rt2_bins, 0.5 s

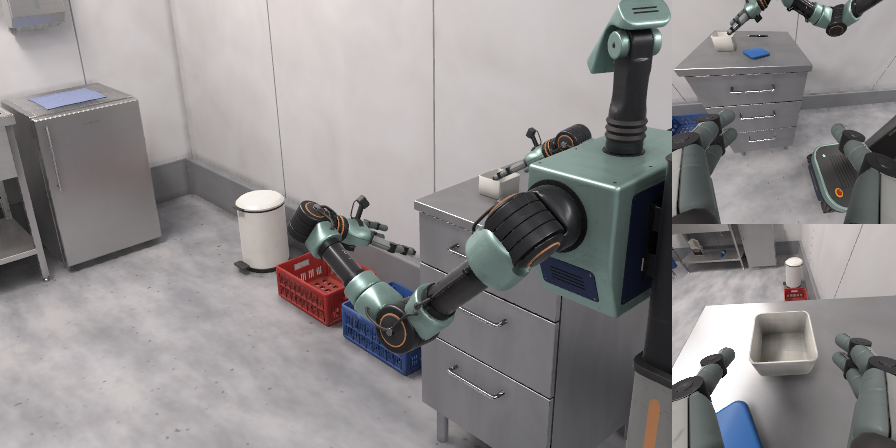R 666 -474 83, 82 0 -57, 0 -100 0, 110, tips 0 -64 145, 12 63 147, -12 63 147. L 531 107 101, -17 -89 -43, -98 19 0, 105, tips 0 62 145, 12 -61 147, -12 -61 147. Camera -590 1101 809, 74 -55 -40, -62 -79 -6

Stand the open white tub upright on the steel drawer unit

0 122 128 172 128 128 128 33 128 128 128 128 128 128 128 128 128 128 128 128 128 128 128 41 128 128 128 128 128 128 128 128 128
